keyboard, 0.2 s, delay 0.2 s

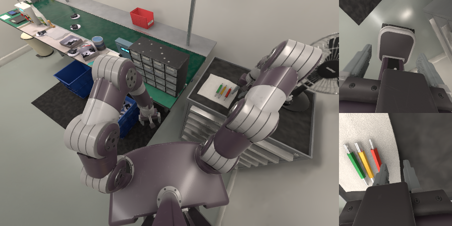R 401 592 450, -10 99 7, 83 12 -55, 33. L -117 722 326, 0 100 0, 99 0 15, 94. Base. Camera 930, 0 88 47, 100 0 0

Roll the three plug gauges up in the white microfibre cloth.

R> f11 w1 x6
